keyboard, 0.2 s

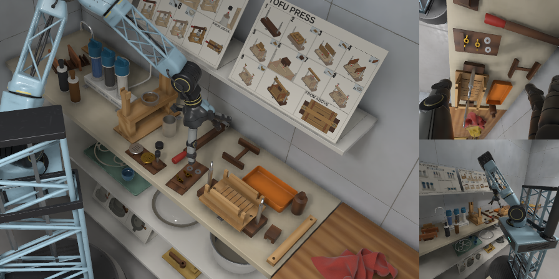R 94 1233 1242, 30 95 -7, 50 -9 86, 152, tips 0 -93 176, 30 125 157, 0 91 178, -30 125 157. Camera 1422, 6 70 71, 100 -9 0

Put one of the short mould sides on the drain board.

> a40 r8 w25 i1 q3
